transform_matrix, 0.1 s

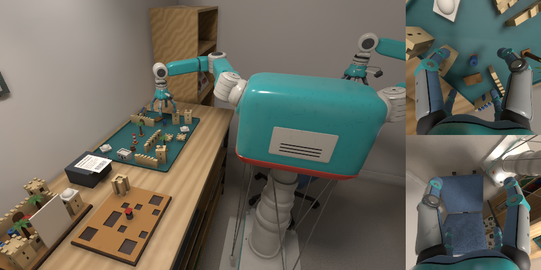R 345 -240 260, 0 0 -100, 0 100 0, 126, tips 0 -73 123, 72 0 123, 0 72 123, -72 0 123. L 210 641 100, -1 0 -100, -98 -18 1, 106, tips 0 60 123, 60 0 124, 0 -59 123, -60 0 124. Base. Camera -759 158 632, 81 22 -54, 27 -96 1
right matrix: -1.000 0.000 -0.001 0.345 0.000 1.000 0.001 -0.240 0.001 0.001 -1.000 0.260; gripper: 0.126; thumb: 0.000 -0.073 0.123; index: 0.072 0.000 0.123; middle: 0.000 0.072 0.123; ring: -0.072 0.000 0.123
left matrix: 0.177 -0.984 -0.010 0.210 -0.984 -0.177 0.004 0.641 -0.005 0.009 -1.000 0.100; gripper: 0.106; thumb: 0.000 0.060 0.123; index: 0.060 0.000 0.124; middle: 0.000 -0.059 0.123; ring: -0.060 0.000 0.124
base: 0.000 0.000 0.000

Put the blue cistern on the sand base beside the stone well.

left gripper: 0.091; thumb: 0.000 0.054 0.123; index: 0.049 0.000 0.124; middle: 0.000 -0.047 0.123; ring: -0.049 0.000 0.124
